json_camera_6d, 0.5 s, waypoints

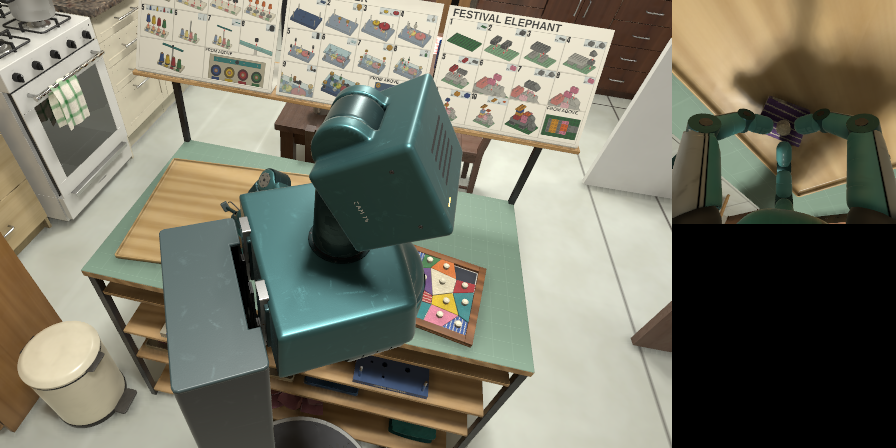R -235 78 1218, -8 70 71, 91 -24 33, 28, tips 0 -22 136, 19 11 136, -20 11 137. Base. Camera 965, 8 -70 -71
{"arm": {"position": [-0.235, 0.078, 1.218], "rotation": [-0.402, -0.674, 0.620, 0.912, -0.239, 0.332], "gripper": 0.028, "thumb": [0.000, -0.022, 0.136], "index": [0.019, 0.011, 0.136], "middle": [-0.020, 0.011, 0.137]}, "base": [0.000, 0.000, 0.000]}

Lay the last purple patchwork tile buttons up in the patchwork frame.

{"arm": {"position": [-0.237, 0.086, 1.226], "rotation": [-0.402, -0.674, 0.619, 0.912, -0.239, 0.332], "gripper": 0.016, "thumb": [0.000, -0.016, 0.136], "index": [0.014, 0.008, 0.136], "middle": [-0.013, 0.007, 0.137]}, "base": [0.000, 0.000, 0.000]}
